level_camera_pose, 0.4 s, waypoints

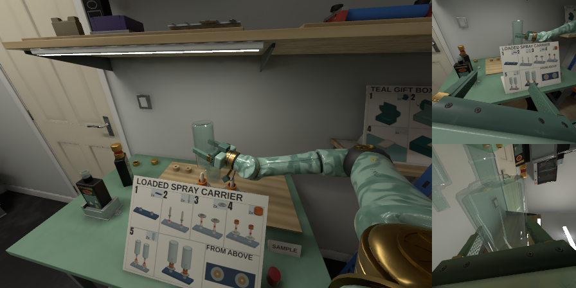R -50 279 516, -81 -10 57, -57 -1 -82, 84. L -386 287 43, 40 22 89, 86 25 -45, 110. Base. Head -36 28. Camera 573, 0 46 89, 100 0 0
R487570379419490557443499418084 L404572261540522589586525455110 B500500500 E500500

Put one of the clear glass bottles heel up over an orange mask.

R483574382420481557442499418074
